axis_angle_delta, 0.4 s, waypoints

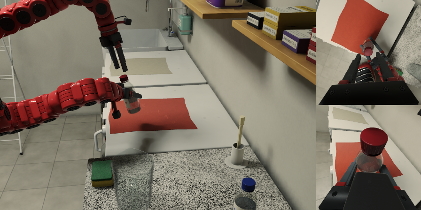R 679 -253 122, 85 21 -49, 35 -91 21, 55. L 640 -238 260, 18 -15 -97, -25 -96 10, 47. Camera -188 -1060 688, 70 55 -46, 61 -79 0

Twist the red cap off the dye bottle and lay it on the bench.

right position: 0.0 0.0 0.1; rotation: 0.45 -0.57 0.69 0.1; gripper: 4.5
left position: 0.0 0.0 0.0; rotation: -0.22 -0.95 0.23 0.3
